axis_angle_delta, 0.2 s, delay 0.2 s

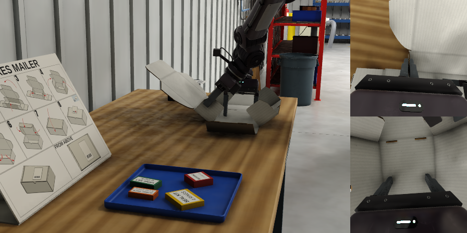R 470 9 18, -1 38 -93, 100 1 0, 90. L 559 124 74, 64 1 -77, 2 -100 0, 2. Base. Camera 258 1650 400, 25 -94 -23, -97 -26 0

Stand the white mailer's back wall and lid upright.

right position: -0.1 -0.1 -1.0; rotation: -0.98 -0.10 0.16 0.3
left position: -0.6 0.0 0.1; rotation: -0.11 -0.99 0.02 2.3; gripper: 0.0
base: 0.0 0.0 0.0
